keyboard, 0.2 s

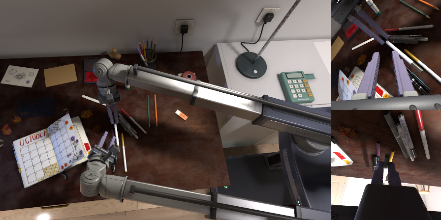R -151 912 342, 12 82 -56, 98 0 21, 8. L -157 864 254, 5 62 79, 81 43 -39, 24. Camera 991, 7 91 40, 100 -7 0

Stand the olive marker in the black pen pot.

R> d6 r6 w13 k3 q3 j8 x8
